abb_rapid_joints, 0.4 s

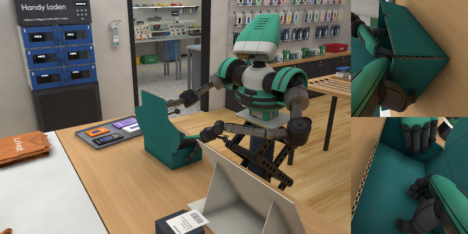R joints 61 27 -45 72 75 -73 -44, 597 -98 17, 1 0 -100, 33 95 0, 51, tips 17 13 125, 21 79 125, 4 79 125, -12 80 121, -27 82 109. L joints 65 43 -67 99 64 -41 -49, 592 68 34, 61 3 -80, -5 100 0, 8, tips 12 -34 124, 20 -57 124, 4 -58 125, -13 -58 121, -28 -58 109. Torso joints 222. Base. Camera 1305 1065 706, -52 -78 -35, -83 56 -2
T_ROB_R: MoveAbsJ [60.9,27.1,-45.1,72.5,75.4,-73.0,-44.4], vmax, fine, tool0;
T_ROB_R: g_MoveTo 51.1;
T_ROB_R: Set_thumb [17.3,13.2,124.7];
T_ROB_R: Set_index [20.7,79.0,124.9];
T_ROB_R: Set_middle [4.4,79.5,125.0];
T_ROB_R: Set_ring [-12.0,79.6,121.1];
T_ROB_R: Set_little [-27.3,81.9,109.1];
T_ROB_L: MoveAbsJ [64.9,43.2,-67.3,98.6,64.2,-41.4,-49.3], vmax, fine, tool0;
T_ROB_L: g_MoveTo 8.3;
T_ROB_L: Set_thumb [12.5,-33.9,124.0];
T_ROB_L: Set_index [19.7,-57.0,123.9];
T_ROB_L: Set_middle [4.1,-57.6,124.8];
T_ROB_L: Set_ring [-12.9,-58.0,121.0];
T_ROB_L: Set_little [-27.7,-57.5,109.1];
Set_torso [222.4];
Set_base [0.0,0.0,0.0];

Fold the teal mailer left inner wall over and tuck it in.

T_ROB_R: MoveAbsJ [59.2,27.1,-44.9,71.6,75.8,-71.4,-46.0], vmax, fine, tool0;
T_ROB_R: g_MoveTo 36.1;
T_ROB_R: Set_thumb [16.1,21.5,123.2];
T_ROB_R: Set_index [20.7,75.0,124.7];
T_ROB_R: Set_middle [4.4,77.4,124.8];
T_ROB_R: Set_ring [-12.0,79.7,121.1];
T_ROB_R: Set_little [-27.4,81.5,109.1];
T_ROB_L: MoveAbsJ [64.8,43.1,-67.1,98.3,64.7,-40.7,-50.2], vmax, fine, tool0;
T_ROB_L: g_MoveTo 30.7;
T_ROB_L: Set_thumb [13.6,-24.4,124.0];
T_ROB_L: Set_index [20.2,-69.6,124.9];
T_ROB_L: Set_middle [4.1,-68.7,124.8];
T_ROB_L: Set_ring [-12.9,-69.4,121.0];
T_ROB_L: Set_little [-27.6,-69.3,109.1];
Set_base [-0.1,-0.1,0.0];
